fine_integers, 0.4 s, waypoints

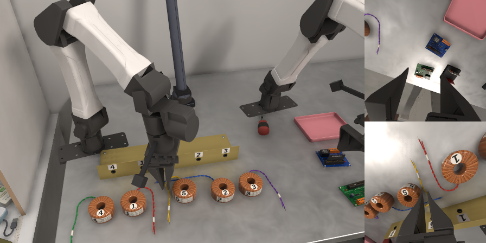R 300 -150 889, 6 11 -99, -46 -88 -13, 12. L 397 294 974, -1 -2 -100, -6 100 -2, 75. Camera 753 -268 1465, -73 26 -63, 34 94 0
30004,-15018,88882,-29293,7153,-532,1181,39670,29435,97410,869,-31305,296,7500

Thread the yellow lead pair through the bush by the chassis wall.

30355,-14664,86577,-29270,7228,-534,1180,39670,29432,97411,868,-31306,297,7500
